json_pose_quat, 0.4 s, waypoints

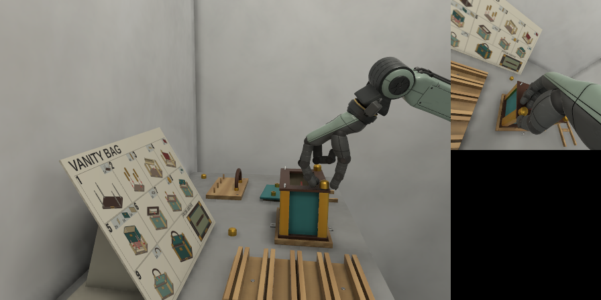R 670 165 156, -1 0 -100, 92 -39 -1, 27, tips 19 33 149, 30 79 150, 9 80 150, -13 48 80. Base. Camera 746 968 373, 19 -97 -18, -98 -19 -1
{"arm": {"position": [0.670, 0.165, 0.156], "rotation": [0.002, -0.834, -0.552, 0.002], "gripper": 0.027, "thumb": [0.019, 0.033, 0.149], "index": [0.030, 0.079, 0.150], "middle": [0.009, 0.080, 0.150], "ring": [-0.013, 0.048, 0.080]}, "base": [0.000, 0.000, 0.000]}

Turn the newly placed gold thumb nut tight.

{"arm": {"position": [0.670, 0.164, 0.156], "rotation": [0.006, -0.658, -0.753, 0.001], "thumb": [0.019, 0.032, 0.149], "ring": [-0.013, 0.048, 0.079]}}
